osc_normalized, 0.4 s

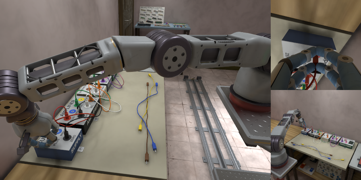R 988 268 86, 9 -37 -92, 97 25 -1, 0, tips 18 -4 146, 18 6 146, -18 7 146, -18 -9 147. Base. Camera 659 655 514, 9 -86 -49, -99 -11 2

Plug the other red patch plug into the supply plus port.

[0.003, 0.002, 0.026, 0.000, 0.000, 0.000, 0.68, 0.000, -0.172, 0.062, 0.000, 0.225, 0.100, 0.000, 0.239, 0.097, 0.000, -0.241, 0.100, 0.000, 0.000, 0.000]
